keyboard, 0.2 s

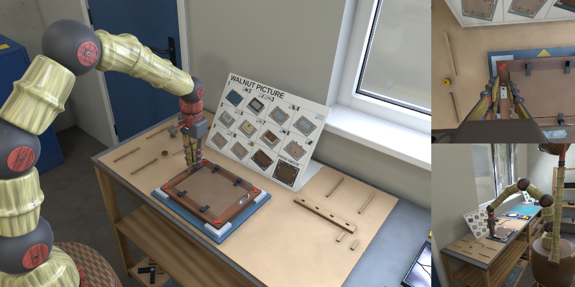R -85 742 933, 0 100 0, 72 0 -69, 19. Camera 1597, -1 58 81, 100 2 0

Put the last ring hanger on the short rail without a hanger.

> d1 f2 x9
